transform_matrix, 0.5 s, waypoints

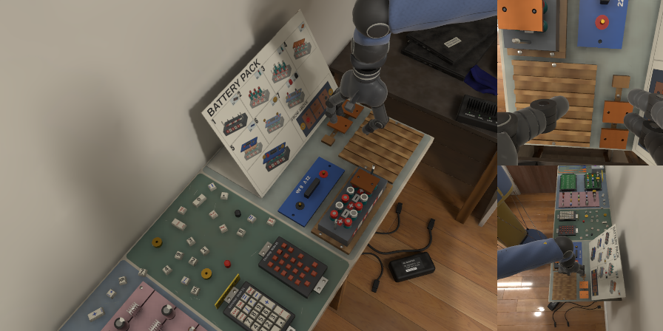R 826 -157 132, -1 -1 -100, 87 49 -1, 65, tips 0 -24 177, 15 63 178, -15 63 178. Base. Camera 227 318 1092, 53 -15 -83, -40 -91 -9
matrix: -0.494 0.869 -0.011 0.826 0.869 0.494 -0.008 -0.157 -0.002 -0.013 -1.000 0.132; gripper: 0.065; thumb: 0.000 -0.024 0.177; index: 0.015 0.063 0.178; middle: -0.015 0.063 0.178
base: 0.000 0.000 0.000

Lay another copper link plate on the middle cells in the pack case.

matrix: -0.494 0.869 0.007 0.903 0.869 0.494 -0.001 -0.179 -0.004 0.005 -1.000 0.078; gripper: 0.064; thumb: 0.000 -0.025 0.177
